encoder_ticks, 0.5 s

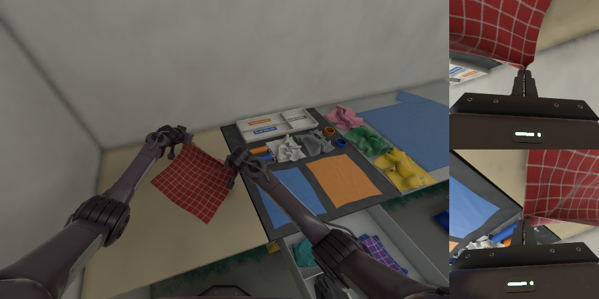R joints 28 8 -39 72 -13 -70 69, 614 -63 909, 43 -7 -90, 31 95 8, 2. L joints 43 10 -24 43 -16 -33 16, 782 186 949, 70 -11 -70, 29 95 14, 2. Torso joints 882. Base. Head 0 49. Camera 138 0 1590, 66 0 -75, 0 -100 0
2365,2137,1601,2865,1904,1249,2833,2,2534,2163,1777,2537,1863,1676,2232,2,882,0,0,2048,2049,2601

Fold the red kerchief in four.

2365,2138,1600,2865,1905,1248,2833,3,2534,2163,1778,2535,1862,1677,2232,3,882,0,0,2048,2048,2601
